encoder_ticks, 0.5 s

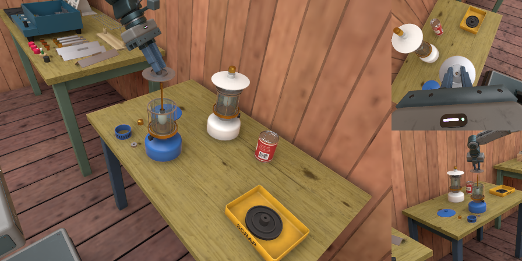R joints -2 27 15 88 -43 66 -83, 635 11 328, 23 -49 -84, -90 -44 1, 18. Torso joints 404. Base. Camera 257 -586 661, 52 58 -63, 77 -64 5
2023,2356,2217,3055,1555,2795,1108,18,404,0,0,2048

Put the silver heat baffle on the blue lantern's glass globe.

2030,2365,2208,3077,1545,2766,1122,12,404,0,0,2048
